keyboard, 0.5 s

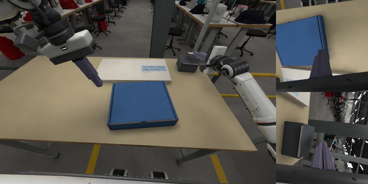R 352 291 564, -8 26 96, 4 -96 26, 0. L -152 261 277, 26 96 2, -96 26 -5, 0. Base. Head 3 49. Camera 1258, 0 75 66, 100 0 0

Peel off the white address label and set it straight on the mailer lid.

R> a6 r4 s28 q2 x1
